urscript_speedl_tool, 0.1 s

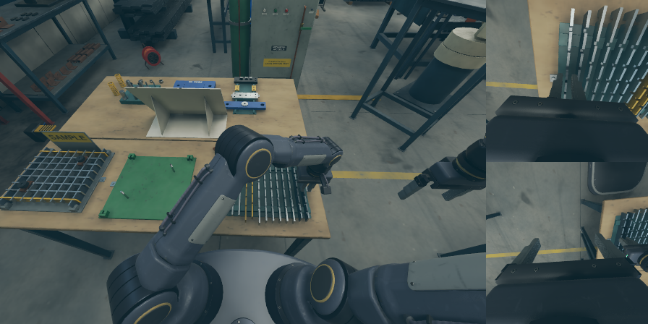R 495 464 234, 0 100 0, -100 0 3, 110. L 246 655 361, 0 100 0, -100 0 4, 17. Base. Camera 723, 0 80 60, 100 0 0

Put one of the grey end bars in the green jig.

speedl(in_tool([0.000, 0.000, 0.000, 0.00, 0.00, 0.00]), a=5) # right
rq_move(0) # right
speedl(in_tool([-0.087, -0.002, 0.084, -0.01, 0.02, -0.04]), a=5) # left
rq_move(217) # left
set_base([0.000, 0.000, 0.00])
